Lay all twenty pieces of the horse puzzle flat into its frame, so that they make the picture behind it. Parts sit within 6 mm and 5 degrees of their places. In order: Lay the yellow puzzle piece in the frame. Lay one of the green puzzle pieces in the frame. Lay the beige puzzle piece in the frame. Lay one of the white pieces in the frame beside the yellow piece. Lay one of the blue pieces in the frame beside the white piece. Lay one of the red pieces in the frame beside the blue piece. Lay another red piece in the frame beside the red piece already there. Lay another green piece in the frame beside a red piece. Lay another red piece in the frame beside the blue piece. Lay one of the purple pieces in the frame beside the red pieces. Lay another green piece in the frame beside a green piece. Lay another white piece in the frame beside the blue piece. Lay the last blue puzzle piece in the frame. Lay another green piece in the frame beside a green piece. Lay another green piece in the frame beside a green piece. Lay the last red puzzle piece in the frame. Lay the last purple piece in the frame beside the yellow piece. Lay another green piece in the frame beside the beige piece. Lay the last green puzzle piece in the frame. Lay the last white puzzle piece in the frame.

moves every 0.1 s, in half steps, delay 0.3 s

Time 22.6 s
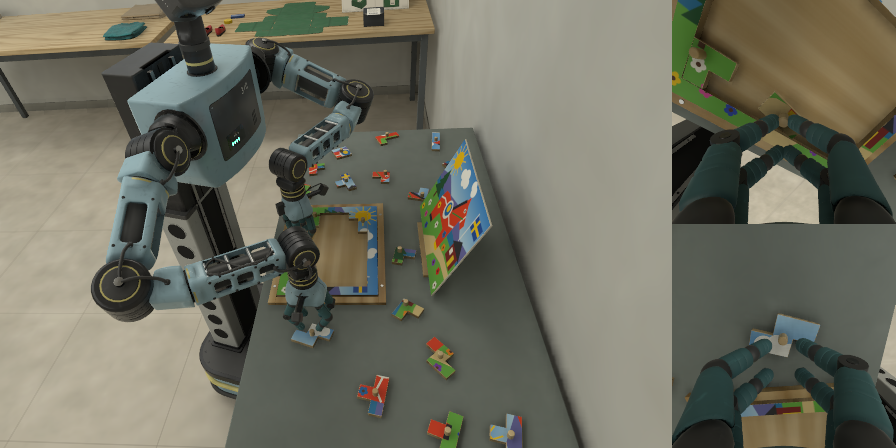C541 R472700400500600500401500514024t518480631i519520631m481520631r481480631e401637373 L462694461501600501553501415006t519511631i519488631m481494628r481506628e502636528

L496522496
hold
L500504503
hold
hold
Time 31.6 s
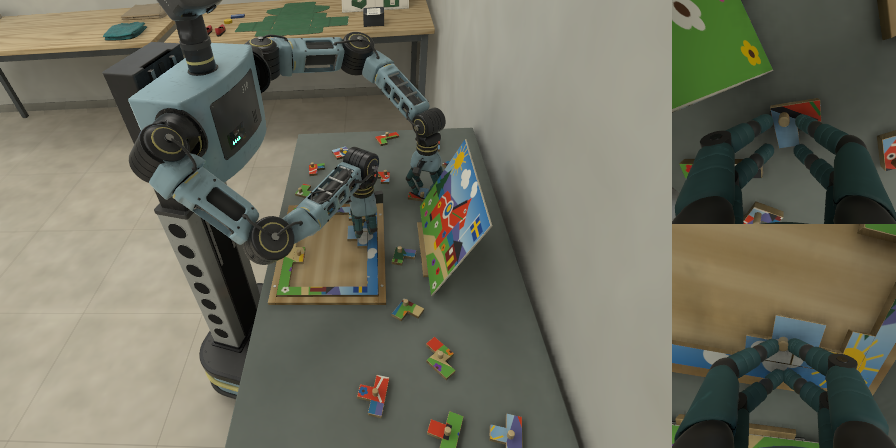C541 R505704474499600500484499599007t518488630i519511631m481505629r481493629e453656418 L552705518500600500412500548017t519517631i519483631m481483631r481517631e506620571

R498468493t500492500i500508500m500510501r500491501 Lt500495500i500505500m500505500r500496500
R499462463t500495501m500511502r500491502 Lt500501500i500501500m500503500r500496500
R500464425i500504500m500509502 L497494500t500497499i500505498m500504498r500497499
R503476384r500496501 L497482497t500493497i500512495m500509495r500491496
R504486357m500503501r500497501 L496468496t500488495i500517492m500515492r500486493
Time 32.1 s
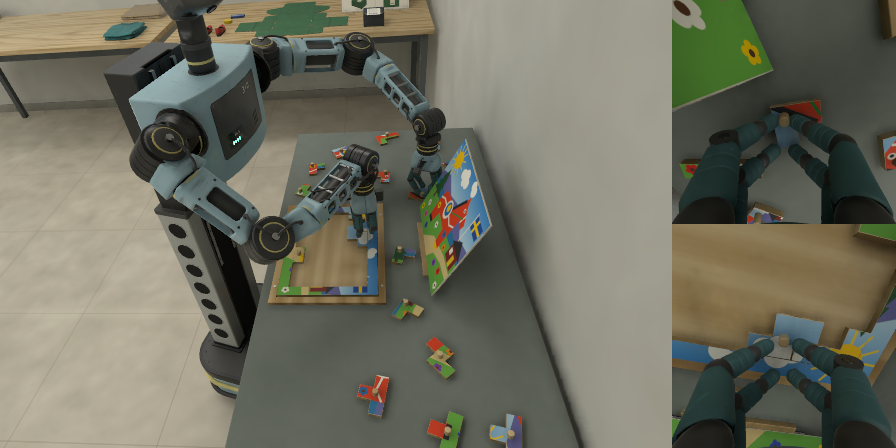C541 R505701474500600501484499599020t518481631i519517631m481512629r481486630e453655417 L552705518500600500412500548009t519512631i519487632m481489631r481512631e506620572

R504494340 L483452492500498500500i500517492
R504498334 L467444488500496500500t500488495i500517492m500511495r500489495
R505498333 L444450480500494500500
R505498333 L427464469500492500500
R506498332 L406480454501490501500
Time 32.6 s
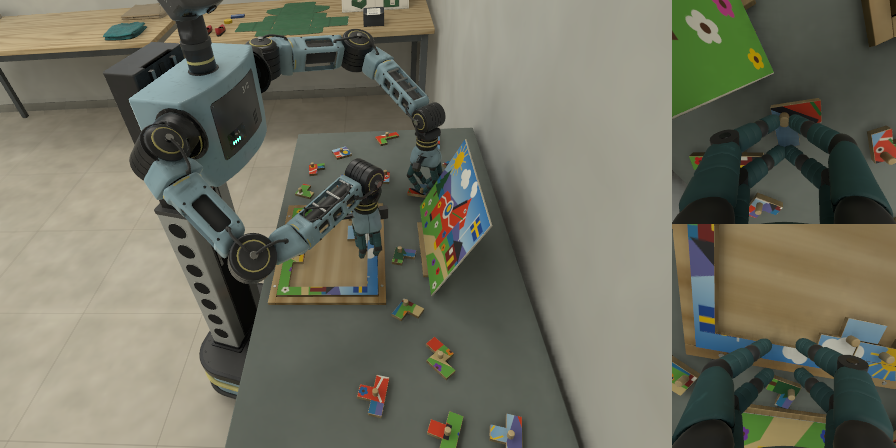C541 R506697444500600501484499599024t518480631i519520631m481519631r481480631e445652398 L550698517501600500412501547006t519511630i519489631m481495628r481507629e505617574

R505498333 L388492440501488501500e505492489
R505498333499498499500 L377498423501488501500e511496474
R503498332 L372500411499486501500e517502453
R505498333 L375500399499484501500e523506430
R505500336 L380500391499484501500
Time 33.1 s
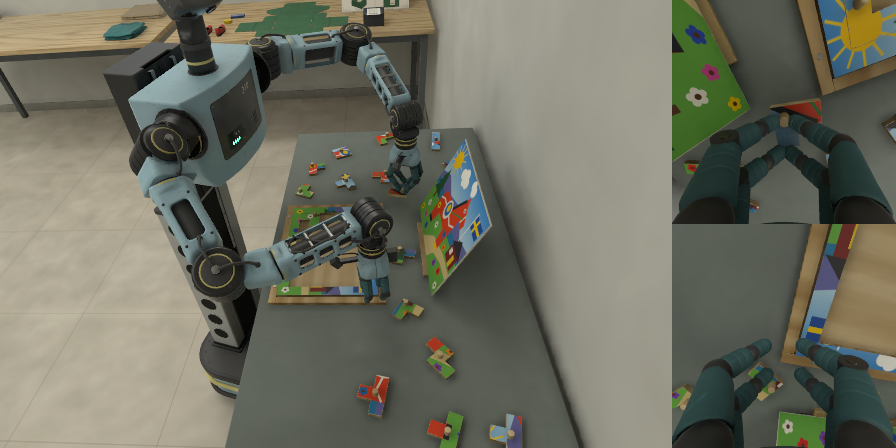C541 R508697412499600501484499599024t518480631i519520631m481519631r481480631e436647387 L534694508501600500409501541006t519511630i519489631m481495628r481507629e505615576

R505500347 L391500382499484501500
R504500360 L403500376499486501500
R502504383 L417500379499486501500
R502510405496500499500 L431504390499488501500
R501516435 L449514409497490500500
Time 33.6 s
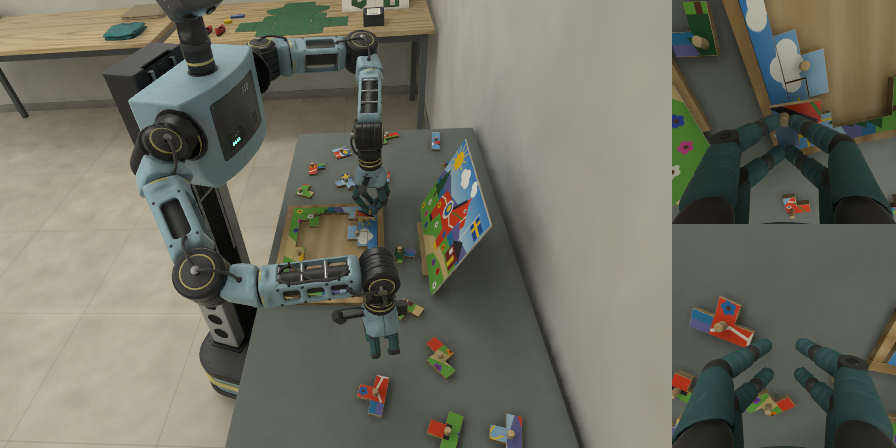C541 R509697374500600502483498599024t518480631i519520631m481519631r481480631e433640381 L507694483501600500405501530006t519511630i519489631m481495628r481507629e510616556

R501518459 L463526431497492500500
R501512482 L478532459
L490532482
L496522496
hold
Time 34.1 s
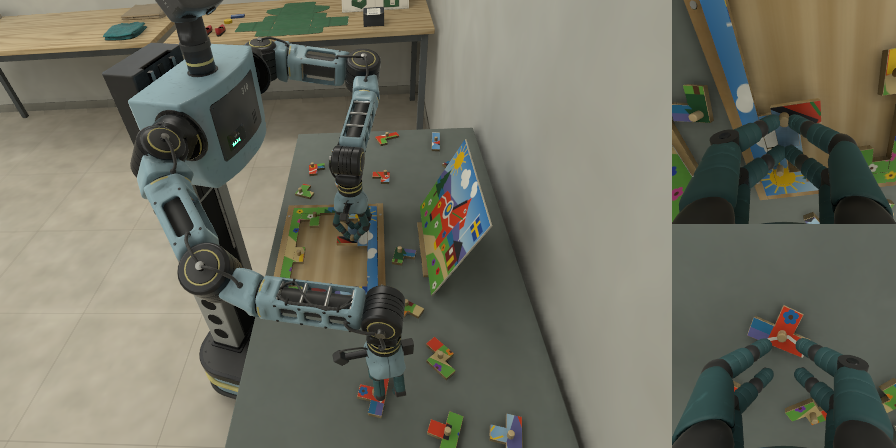C541 R510700360500600501483499599024t518480631i519520631m481519631r481480631e436638381 L497697465501600501403500523006t519511630i519489631m481495628r481507629e509620539

hold
hold
hold
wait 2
R499498507 L502500504
L502500507
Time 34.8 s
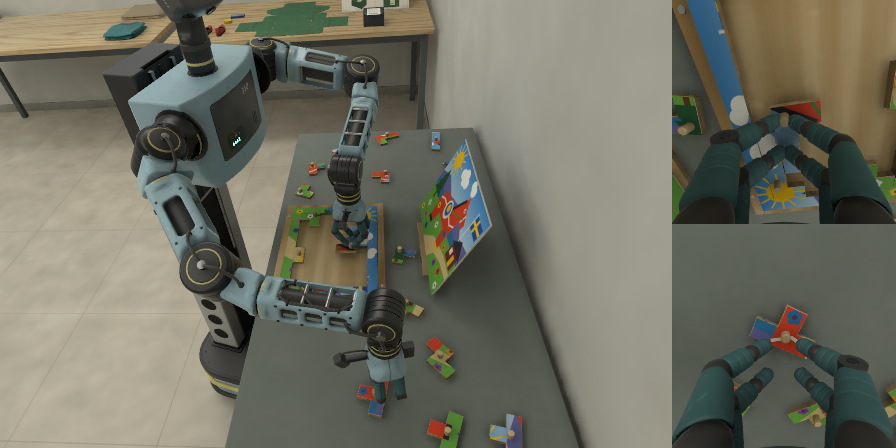C541 R510701359500600500483500599024t518480631i519520631m481519631r481480631e436638382 L496701464501600500403501523006t519511630i519489631m481495628r481507629e508623536

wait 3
L499498501
hold
hold
R497504503 L497500500
R497512503 L497502500500498500500
R497520503 L497504500
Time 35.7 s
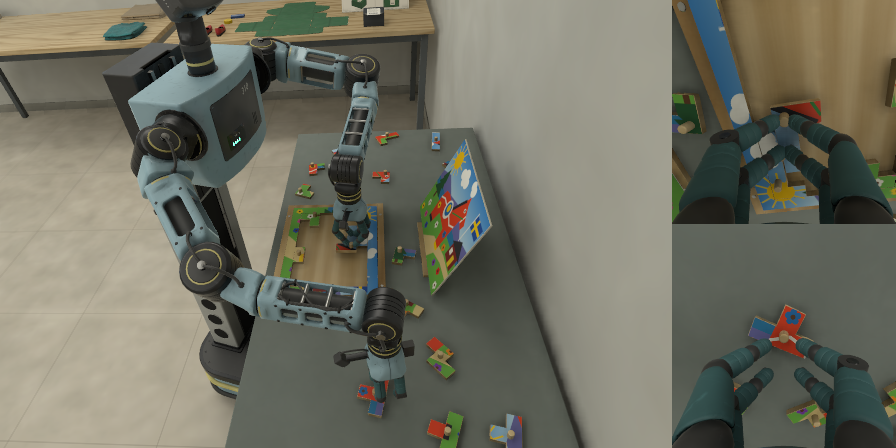C541 R510701360500600500483500599024t518480631i519520631m481519631r481480631e436638382 L497701464501600500403501523006t519511630i519489631m481495628r481507629e508623537

R497520503 L497506500
R497516503 L499508501
R499510504 L499510501
L499510504
L499510504
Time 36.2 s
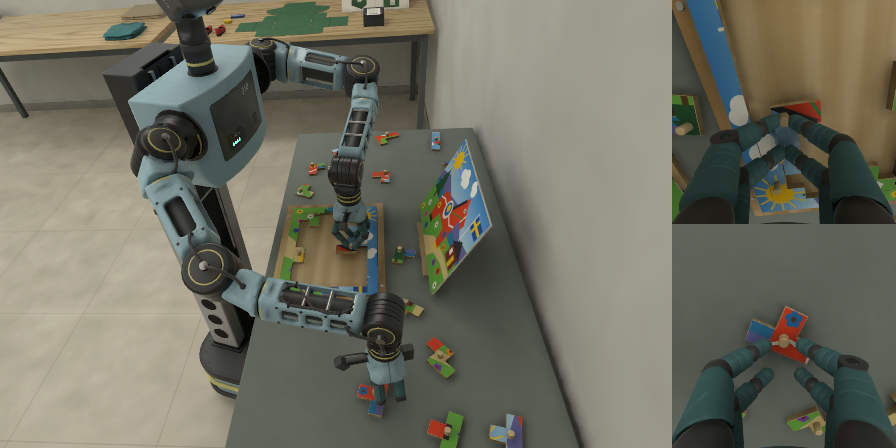C541 R510704360500600500483500599024t518480631i519520631m481519631r481480631e437639382 L497702464501600500402500522006t519511630i519489631m481495628r481507629e508623536

L500510506
L502508504
L500504503
R499498501
hold
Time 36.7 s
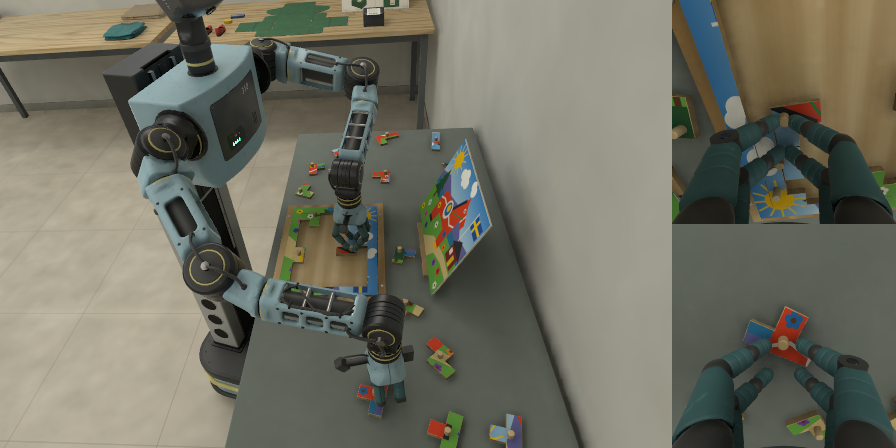C541 R510705360500600500483500599024t518480631i519520631m481519631r481480631e437640383 L497704464500600500403501522006t519511630i519489631m481495628r481507629e508624536

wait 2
Rt500506500i500495500m500495500r500506500 Lt500493498i500511496m500507497r500493497
L500500503t500499500i500502500m500501500r500499500
R497498503t500506500i500495500m500494500r500506500 Lt500502500i500498500m500498500r500502500
Rt500506500i500495500m500494500r500506500 L500496503t500504500i500496500m500496500r500504500
Ri500495500m500495500r500505500 L500484503t500507499i500493499m500491500r500507500
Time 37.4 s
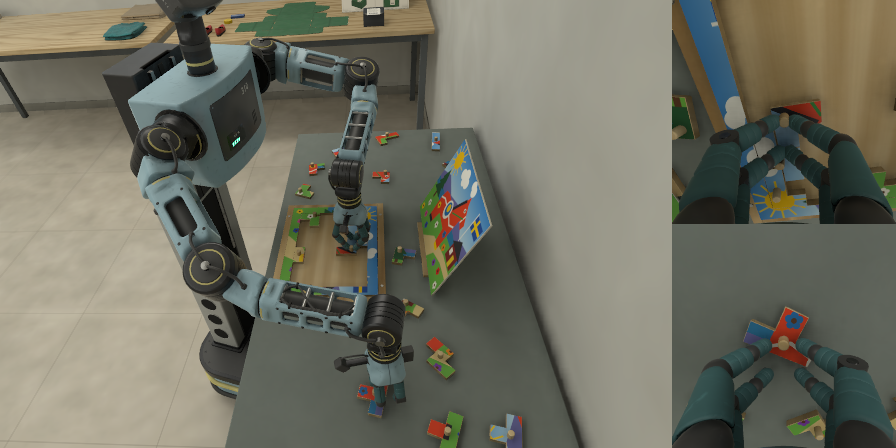C541 R510705360500600500483500599019t518483632i519518631m481517631r481483631e437640383 L497704464500600500403501522006t519511631i519489631m481495629r481507629e508624536

Rt500502500i500497500m500498500r500502500 L499468507500496500500t500507500i500493500m500489501r500509501
Rt500505497i500493497m500494497r500506497 L502462535500476500500t500504500i500495500m500490502
Rt500509495i500487494m500488494r500512494 L506464569500452500500r500506501
Ri500486494m500488494r500512494 L512476606500422500500m500496501
R499492504t500510496i500485493m500489495r500511495 L515486628501402501500
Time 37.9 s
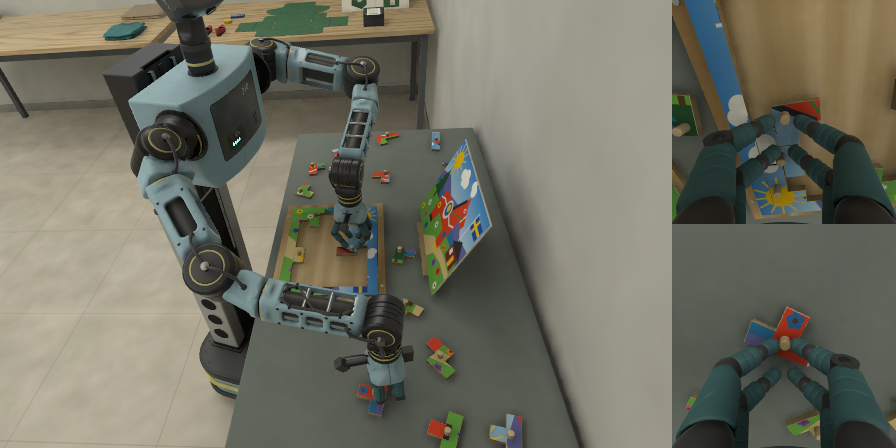C541 R510705360500600500483500599009t518488632i519514632m481511631r481489631e437640383 L497702464500600500402501522020t519518630i519482631m481487629r481514629e508623536

R499482504i500484492m500489494r500511494 L517496644501388501500r500501501
R497466506i500483492 L519498648501382501500e476490643
R492450520t500511495 L519500648501380501500e462490644
R487438543500498500500 L523500647501380501500e448490641
R476448580500494500500 L526500644501380501500e435494634
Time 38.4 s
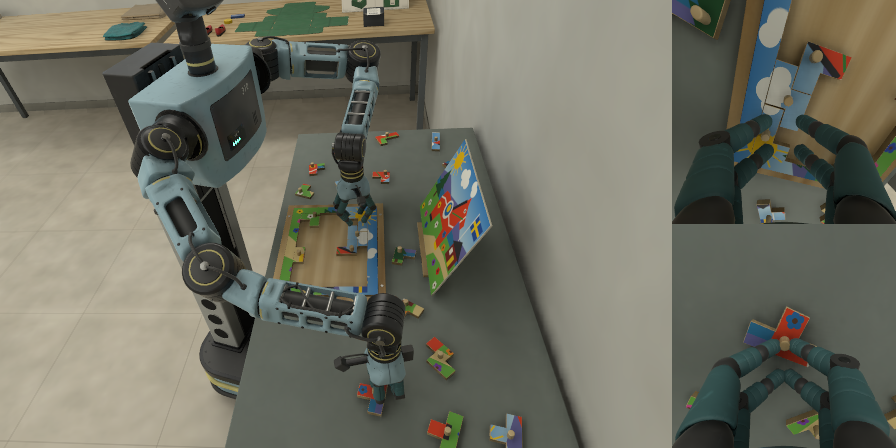C541 R510704360500600500483500599006t518490630i519512631m481506629r481494629e437639383 L500697485501600500405500468023t519520631i519480631m481481631r481519631e509620558

R467464612501492501500 L529500644501378501500e425488625
R461482639501490501500 L531500641503378500500
R457494649501490501500 L534500641503378500500
R457500655501490501500 L537500641503380500500
R455500654501490501500e492518506 L540500641500380500500
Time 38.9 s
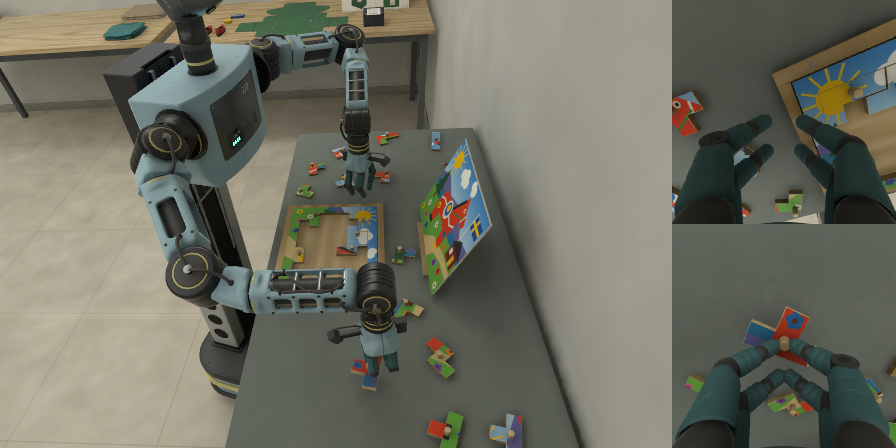C541 R506694374501600499480501598006t518490630i519512631m481506628r481494629e428639378 L506697518500600499472499404023t519520631i519480631m481481631r481520631e494617593

R455500657501490501500 L544500642501380499500
R455500657501490501500 L548500643501380499500
R455500657504490501500 L553500645503380500500
R455500654504490501500 L553500647501380501500
R457500652503490500500 L554500649501380501500
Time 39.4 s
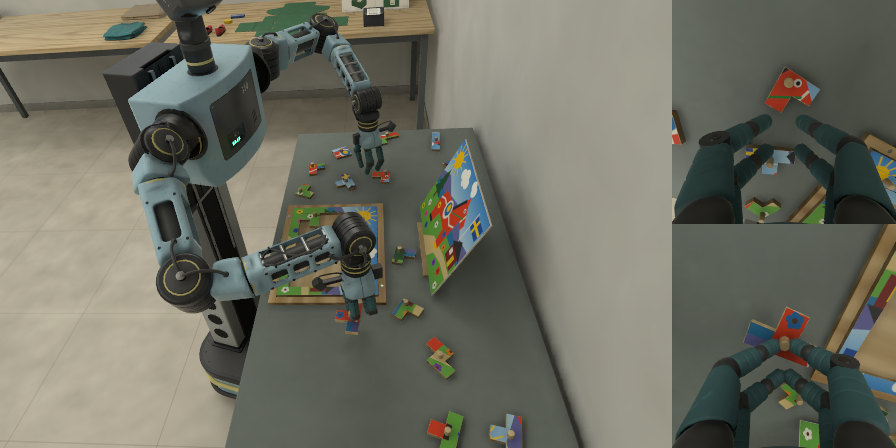C541 R497694406501600499473502596006t518490630i519512631m481506628r481494629e426643380 L514697547500600499556499417023t519520631i519480631m481481631r481520631e474615609

R457500649501490501500 L553498647501382499500
R461502639501492501500 L551498640501390499500
R464506624501492501500 L547500631501400499500
R471516597 L538504611503416500500
R476526571501494499500 L530510590503432500500
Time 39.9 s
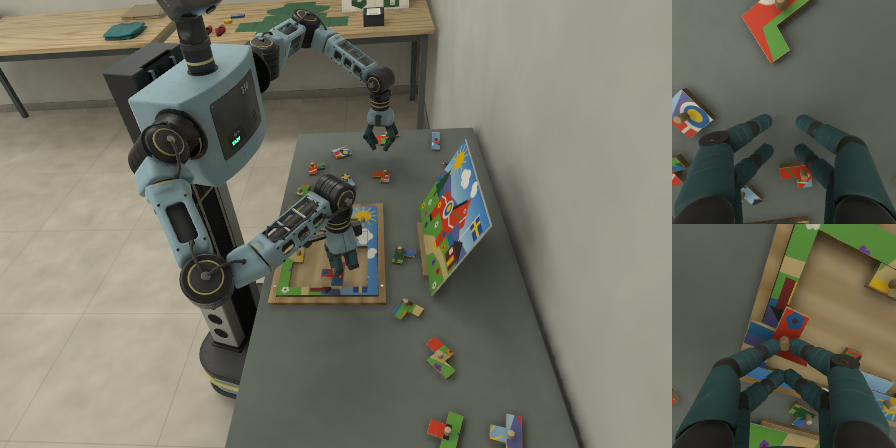C541 R489694438500600499467501594006t518490630i519512631m481506628r481494629e433651389 L526697577500600499599500489023t519520631i519480631m481481631r481520631e464613614

R485530541 L523514563501452499500
R490530519 L514516541501470499500
R496522504 L505512521501484499500
R497512500501500501500
hold
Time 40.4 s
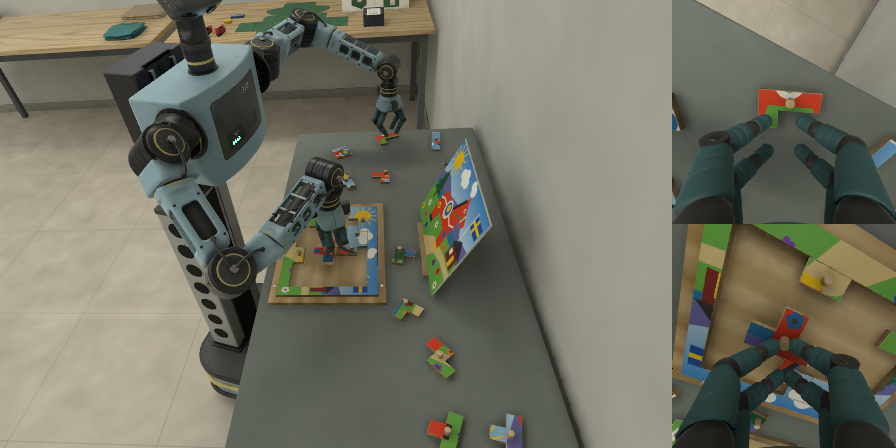C541 R484697455500600499463501593006t518490630i519512631m481506628r481494629e437656396 L533699597500600499592501540023t519520631i519480631m481481631r481520631e464613614

hold
hold
Rt500510496 L499498499
hold
R497500494
hold
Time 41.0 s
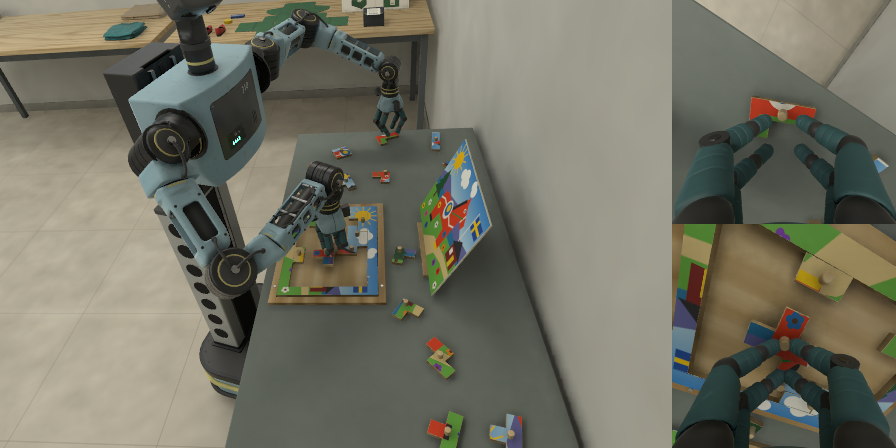C541 R484700456500600500463500593006t518490630i519512631m481506628r481494629e437656396 L534701600500600500589500546023t519520631i519480631m481481631r481520631e465613613

hold
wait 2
R500500497 L497506497
R501502496503502500500 L494512494
R500504497 L494518494
R499506499 L496520496
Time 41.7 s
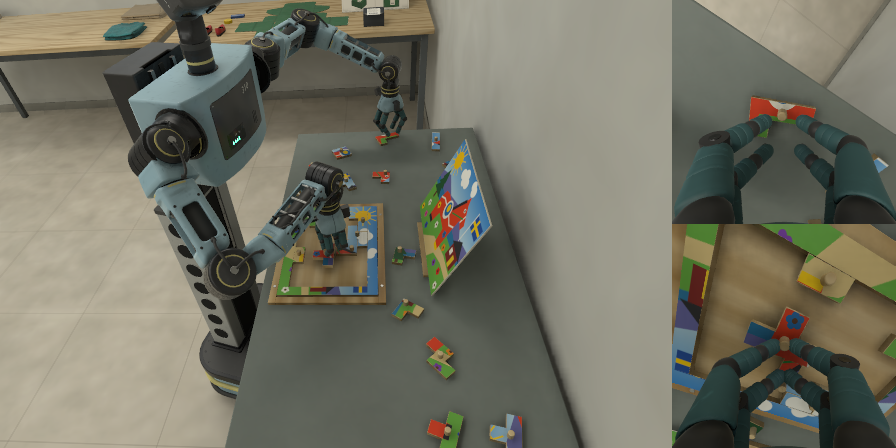C541 R484700455500600500463500593006t518490630i519512630m481506628r481494629e436656396 L534701600500600500589500546023t519520631i519480631m481481631r481520631e465613613

R499508499 L497518500
R499512499 L497514500
R499512499
R499510499
R499510499
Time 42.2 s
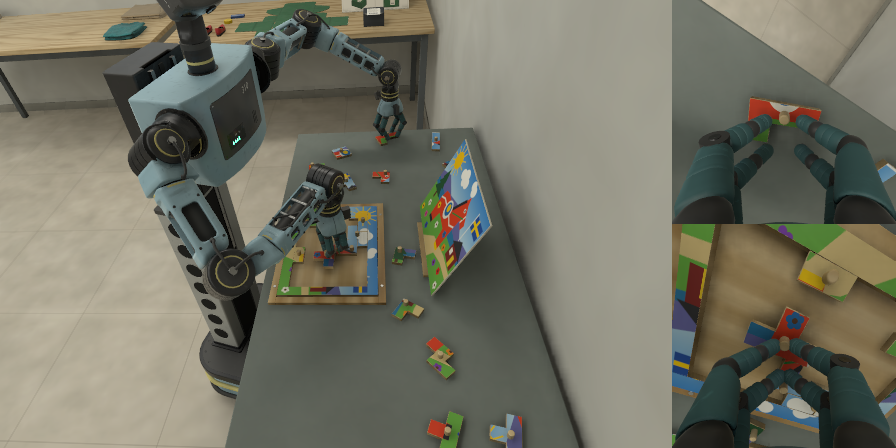C541 R484701455500600501463499593006t518490630i519512630m481506628r481494629e436657396 L533704599500600500589500546023t519520631i519480631m481481631r481520631e466614613

R499508499
R499506499
hold
hold
hold
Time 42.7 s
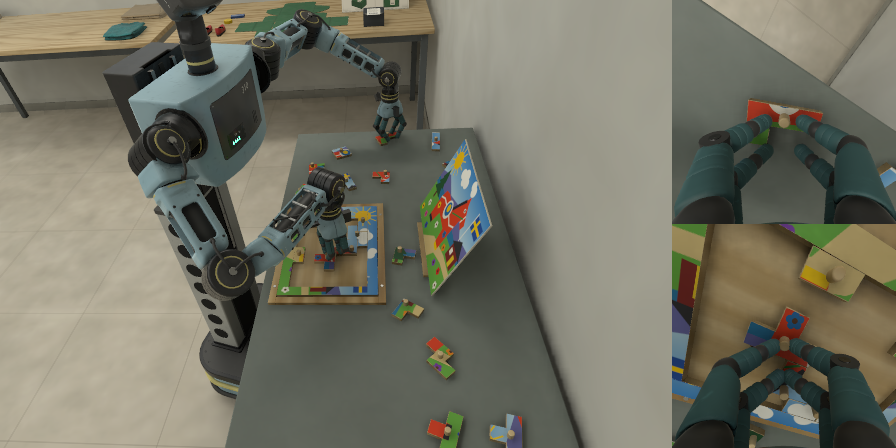C541 R484704455500600501464499593006t518490630i519512630m481506628r481494629e435657396 L533705599500600500589500546023t519520631i519480631m481481631r481520631e467614613

hold
L497498497
L497498494
hold
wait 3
Rt500505498i500491496m500494497r500506497 L497496500t500496500i500505500m500504500r500495500
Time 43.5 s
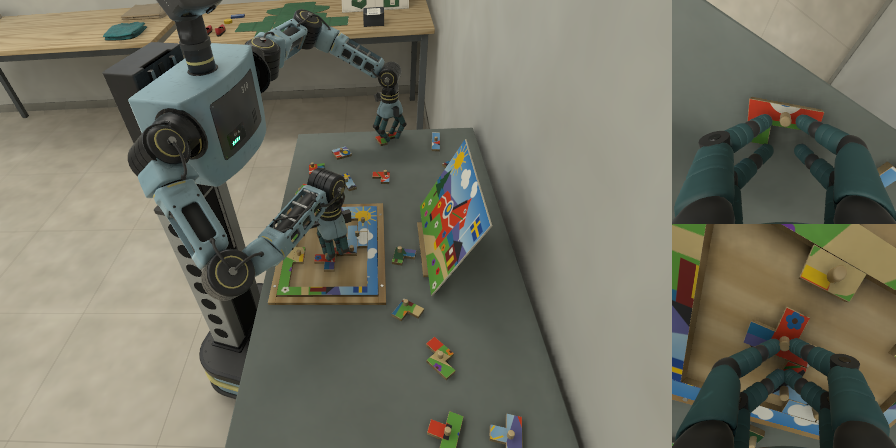C541 R484704455500600501464499593006t518490630i519512630m481506628r481494629e435657396 L533705599500600500589500546023t519520631i519480631m481481631r481520631e467614613

R499500499t500501500i500501500m500499500r500499500
R497498500t500498500i500502500m500502500r500498500 Lt500496500r500495500
R497496500t500496500i500504500m500504500r500496500 Lt500496500i500505500m500504500r500495500
R497484500t500492500i500507500m500509501r500492501 Lt500496500i500505500m500504500r500495500
R501472496500496500500t500492500i500507500m500510501r500490501 Lt500496500m500504500r500495500
R517464483500484500500t500495500i500503500m500509501r500491501 Lt500496500i500504500m500504500r500497500
R539464465500470500500m500506501r500494501 L497494500t500499499i500504498m500502499r500497498
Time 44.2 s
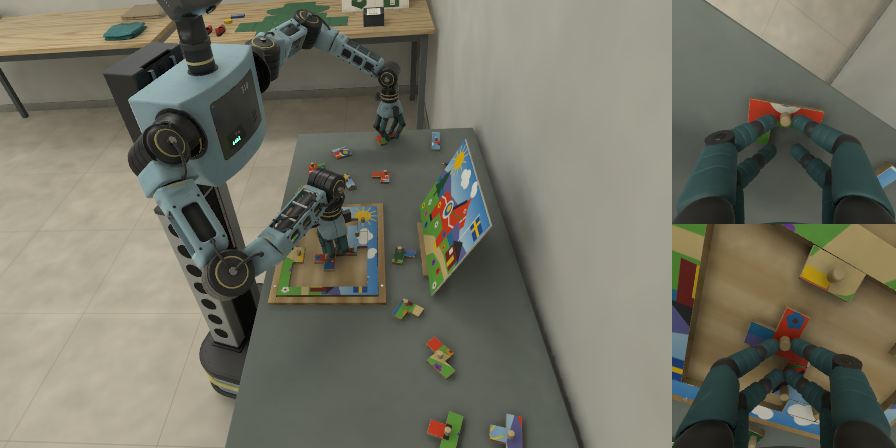C541 R484704455500600501464499593013t518486631i519516631m481509629r481491629e436657396 L533705599500600500589500546012t519514631i519486631m481485631r481513631e467614613

R564474445500450500500 L499482499t500495498i500511496m500508497r500491496
R585484429500436500500m500502501r500498501 L497466494500502500500t500491496i500517492m500513494r500485493
R596492417499426499500 L488448478500510500500t500489495i500517492m500513493r500486493
R600496410499420499500 L474438452500520500500t500488495i500517492m500512494r500488494
R598498409500420497500e523470497 L456448413500534500500e472498509
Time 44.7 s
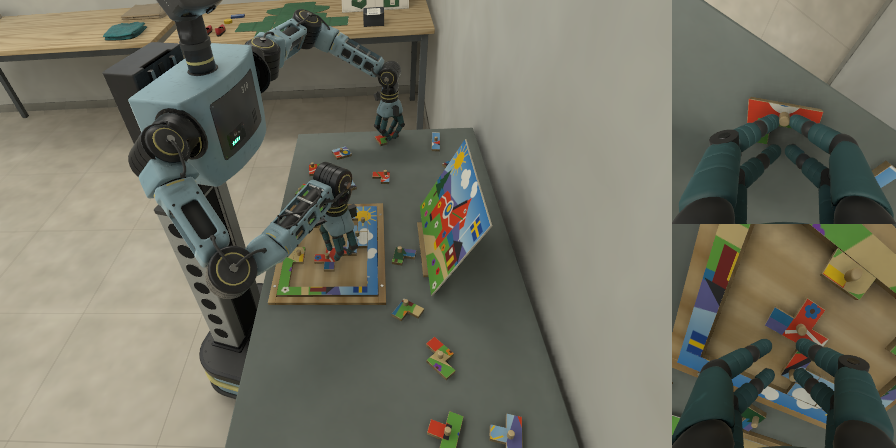C541 R490698451499600501450499587024t518480631i519520631m481519630r481481630e439653394 L533704599500600500589500546008t519513631i519488631m481490630r481508630e466614613

R597498410500420497500e537460505 L441466380500546500500e483502506
R589500416500426497500 L432484357500556500500e500506500
R580500422497434497500 L427494347500560500500
R566506434498446496500 L423500346500562503500
R553510448498456496500 L422500345499564501500
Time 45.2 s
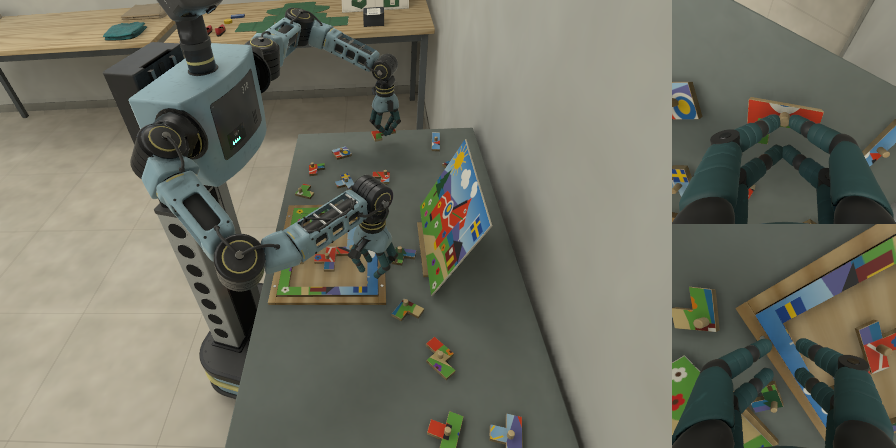C541 R511697433499600501411498546024t518480631i519520631m481520631r481480631e446645393 L528694587501600500595499530006t519512630i519489631m481493629r481504629e461612615

R535516461500468497500 L420500346499564501500
R521518476499480499500 L420500346499564501500
R510514487499490499500 L422500347499562501500
L423500349499562501500e612516427
R500502497 L422500350499562501500
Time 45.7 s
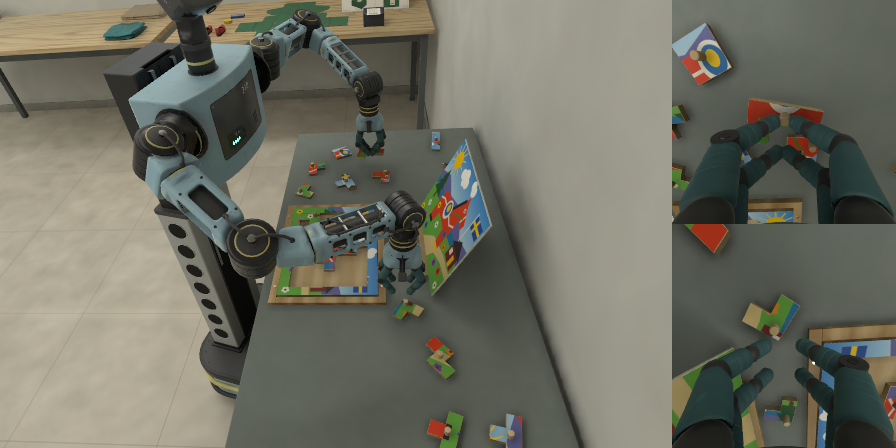C541 R525699420499600501400499509024t518480631i519520631m481520631r481480631e452639396 L513694555501600501599499486006t519512630i519489631m481493629r481504629e468614612

L422500350499564501500
L422500353499564501500
L423500352497564503500
L425500353499562501500e584526337
L425500353499562501500e567522329
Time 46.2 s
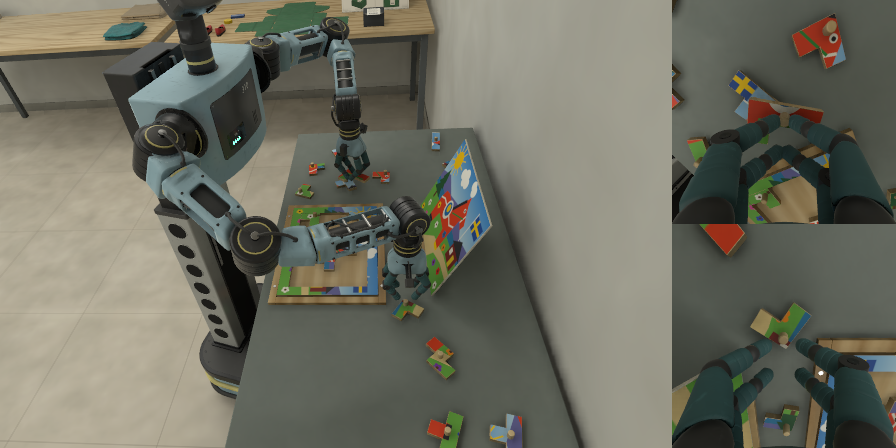C541 R526701418500600500400500504024t518480631i519520631m481520631r481480631e453639397 L497694524501600501583500444006t519512630i519489631m481493629r481504629e491618597

L425500356499562501500e546518322
L426498357499562501500
L431500367499558501500
L438504380499552501500
L450516402499542501500
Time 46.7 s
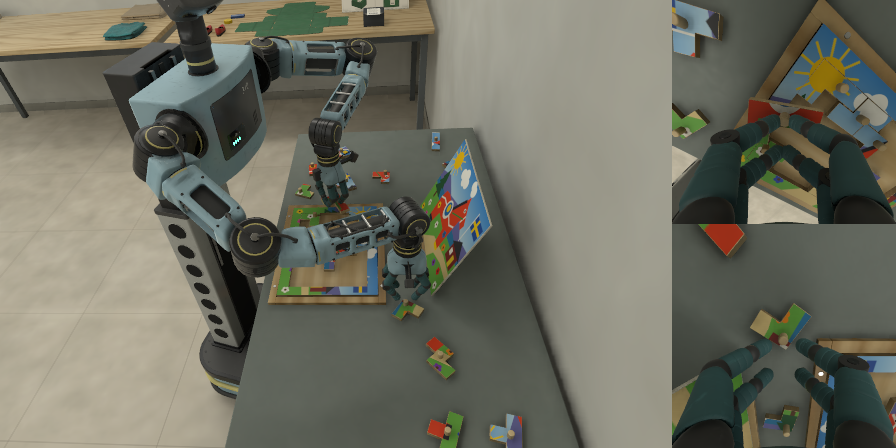C541 R526701418500600500400500505024t518480631i519520631m481520631r481480631e453639396 L481694491501600501546501411006t519512630i519489631m481493629r481504629e509624556

L462526424497534500500
L476532455
L487532479497510500500
L494524494
hold
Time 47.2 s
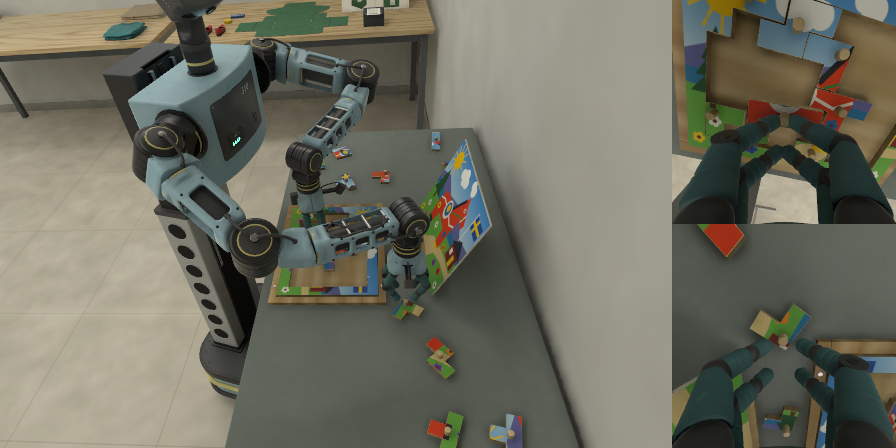C541 R526701418500600500400500505024t518480631i519520631m481520631r481480631e453639396 L471696470500600502516502401006t519512630i519489631m481493629r481504629e507626535

hold
hold
hold
hold
hold
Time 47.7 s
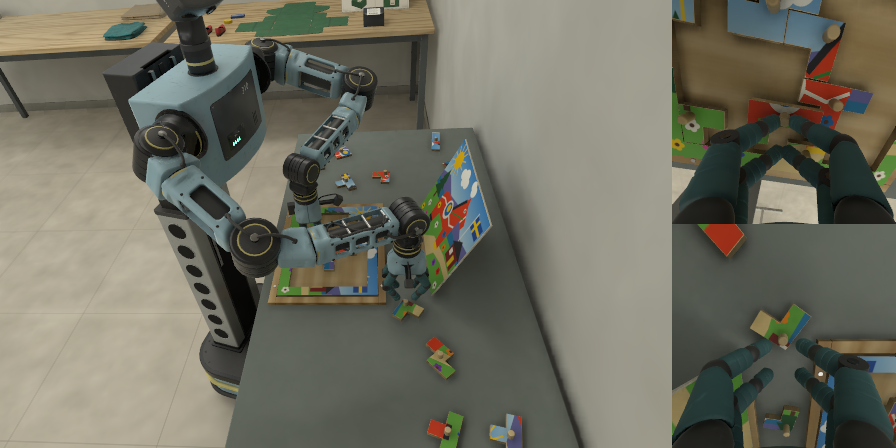C541 R526701418500600500400500505024t518480631i519520631m481520631r481480631e453639396 L470701467500600501512501401006t519512630i519489631m481493629r481504629e506629531

R499498504 L499500504
hold
R499498504
R499498504
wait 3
R499504501 L500498503500502503500
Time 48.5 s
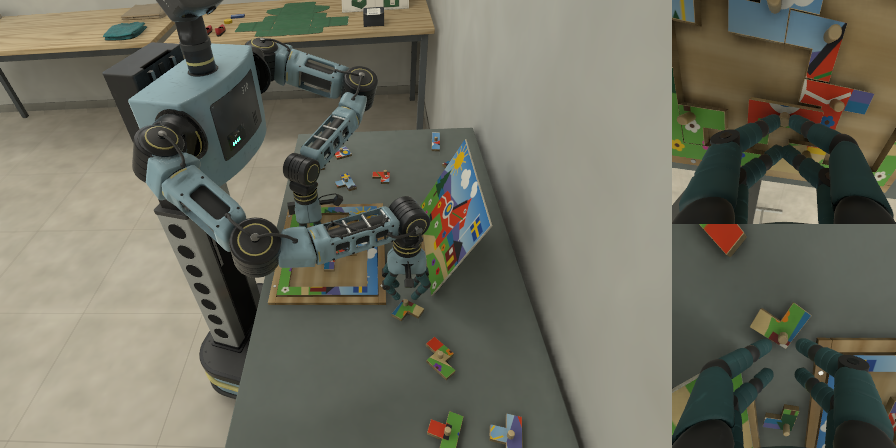C541 R526701418500600500400500505024t518480631i519520631m481520631r481480631e453639397 L470701467500600501512501401006t519512630i519489631m481493629r481504629e506629532

R499512501 L500496506
R499518501 L502498507502502504500
R499522501 L500500506
R499518501 L500504503
R499514501 L499506501
L499508501
L499510501
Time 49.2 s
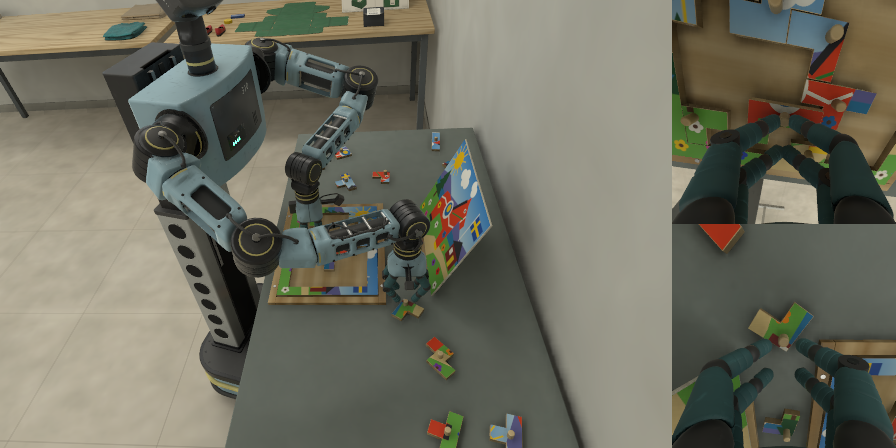C541 R527703418500600500400500504024t518480631i519520631m481520631r481480631e453640397 L470701468498600501511501401006t519512630i519489631m481493629r481504629e506629533

L499510501
L500510500
L500510500
L500510500
hold
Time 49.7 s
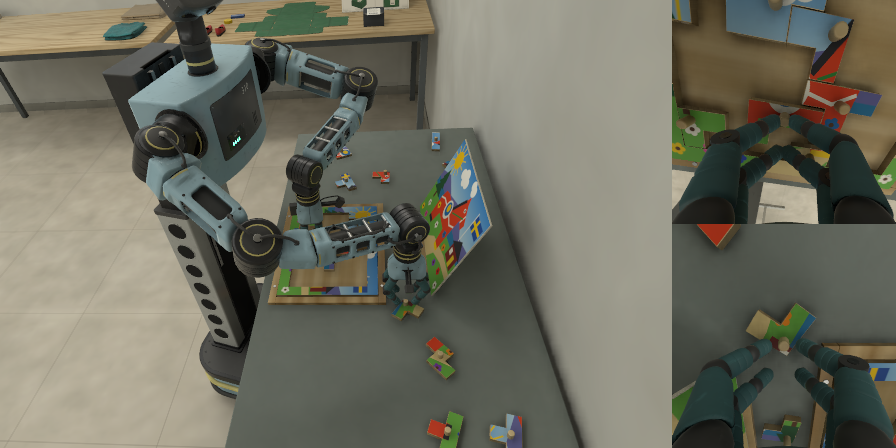C541 R527705418500600500400500505024t518480631i519520631m481520631r481480631e453641398 L470703468498600502511502401006t519512630i519489631m481493629r481504629e506630533

hold
hold
Rt500504500i500496500m500495500r500505500 Lt500495498i500509496m500506497r500494497
L499500501t500501500i500501500m500499500r500499500
Rt500504500i500496500r500505500 Lt500502500i500498500m500498500r500502500
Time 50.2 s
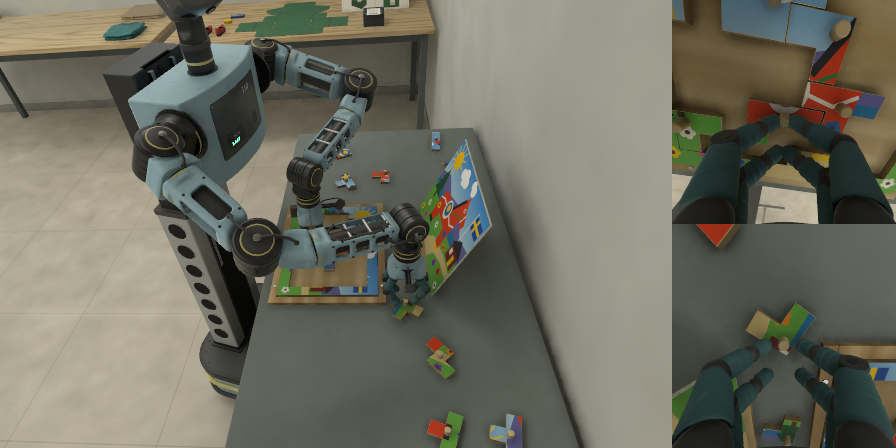C541 R527705418500600500400500505024t518480631i519520631m481520631r481480631e453641398 L470704468498600501511502401006t519511630i519489631m481493629r481504629e506630532

Rt500504500i500496500m500495500r500505500 L499496501t500504500i500496500m500496500r500504500
Rt500504500i500496500m500495500r500505500 L499484501t500507500i500492500m500493501r500511501
Rt500504500i500496500r500505500 L502470504500498500500t500507501m500492502r500512502
Rt500504500i500496500m500497500 L516464524499482499500t500504501m500493502r500510502
R497494503t500501500i500497499m500497499r500503499 L534466549499464499500m500495501r500506501
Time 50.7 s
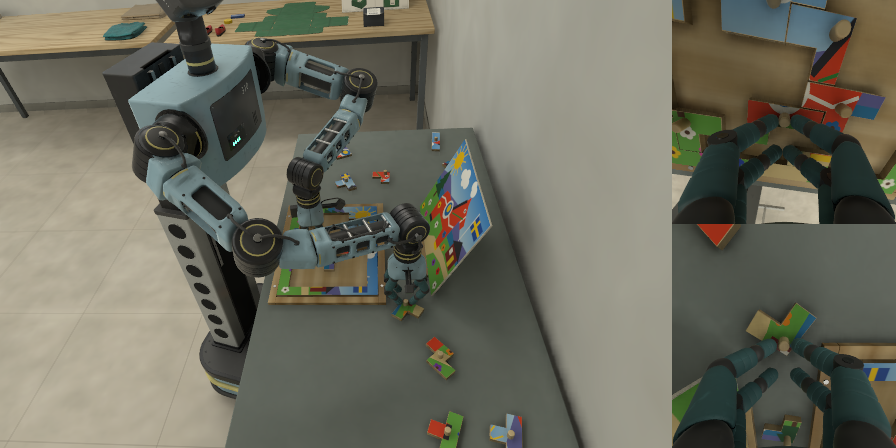C541 R527705418500600500400500505013t518486631i519515631m481514631r481486631e453641398 L470704468498600502511502401013t519515630i519486631m481490629r481507629e506630532

R497482503t500505497i500490496m500491496r500509496 L558476578499442499500
R497468503500502500500t500509496i500484493m500486493r500514493 L574486599500426500500m500498500r500502500
R490450507500514500500t500510495i500484492m500486493r500514493 L586494613500414500500
R480440512500532500500t500511496i500483493 L590498620501410499500m500499500r500501500
R462448522500560500500i500484493 L593500622501408499500
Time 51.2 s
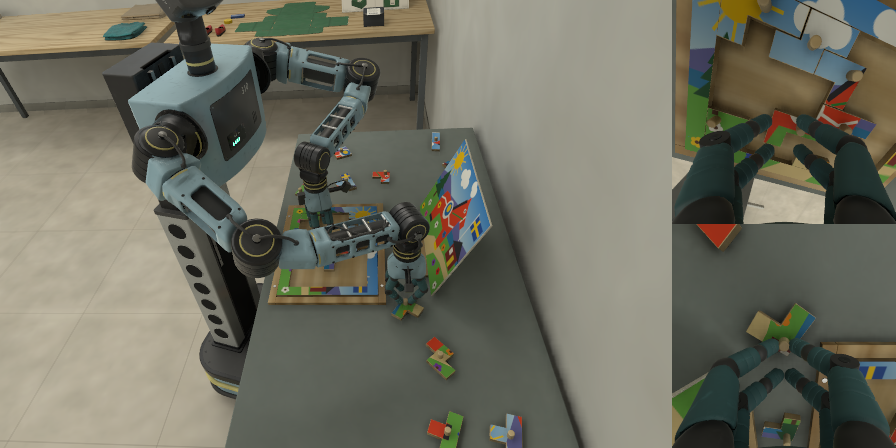C541 R526703418500600500400500505007t518488630i519512631m481506629r481494629e453640397 L479697478498600500538500408024t519520631i519480631m481481631r481519631e509627547

R447466527500586500500 L595500624501408499500e460480637
R437484531500604500500 L596500625503406500500e452476628
R431494531500614500500 L599500628503406500500e444474616
R427498530501618501500 L599500628503408500500
R424500527501618501500 L597500627503410497500
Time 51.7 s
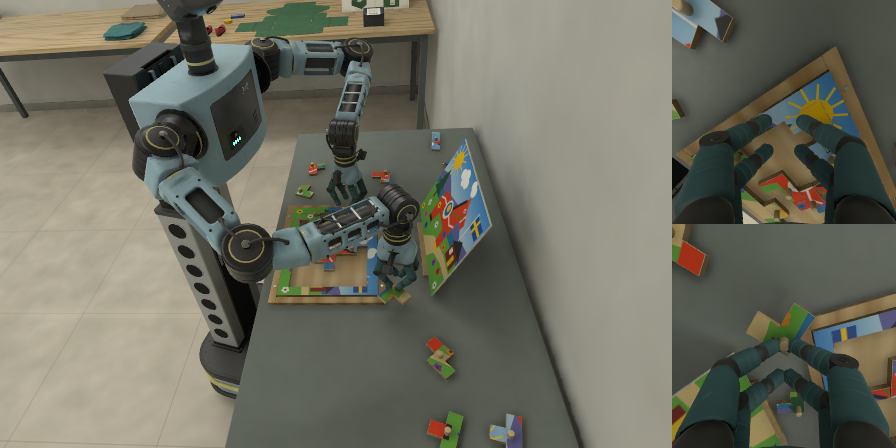C541 R519694423501600500412501547006t518489630i519512631m481506629r481495629e448641392 L499697503499600499587500451024t519520631i519480631m481480631r481520631e503623578

R420502526501618501500 L590500620503416497500
R417502523501618501500 L582502611503424497500
R414500523501618501500 L567506595503438500500
R413500522501618501500 L555510575503450500500
R410502522501618501500e445526488 L538516553501464499500
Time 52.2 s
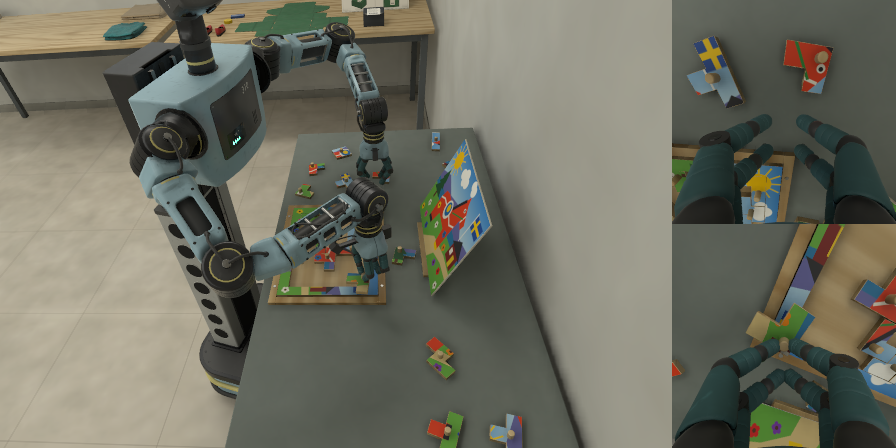C541 R503694428501600500478501598006t518489630i519512631m481506629r481495629e438647389 L519697529500600499599500513024t519520631i519480631m481480631r481520631e490619597

R409502523501614501500 L525518535501476499500
R411504523501606501500 L510514518
R418506522501596501500e450516494
R432516518501578501500e460504490 L500502500501498499500
R448526514501558501500e469502492
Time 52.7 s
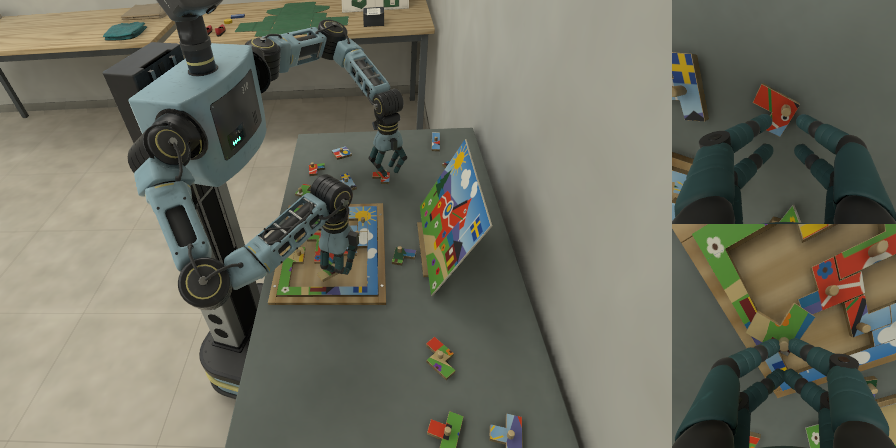C541 R487694433501600500551500586006t518489630i519512631m481506629r481495629e428652387 L527700540500600500593500538024t519520631i519480631m481480631r481520631e487619600

R468534508500536500500e479504496 L499498499
R485532505
R493522502
R497510500501500501500
hold
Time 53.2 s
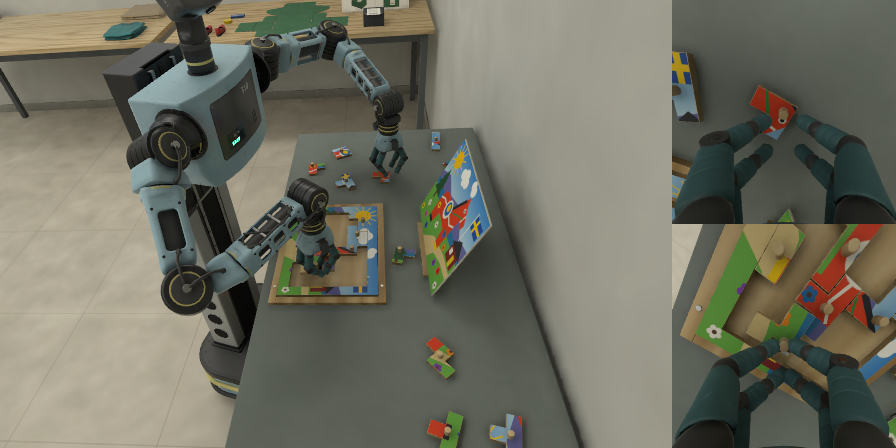C541 R476698436501600500585499553006t518489630i519512631m481506629r481495629e419654385 L527701541500600500592500539024t519520631i519480631m481480631r481520631e487619600

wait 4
R499500499
hold
hold
R498500496501504501500 L497506497
R498500496504508504500 L496512499
R498502496504508504500 L496518499500498500500
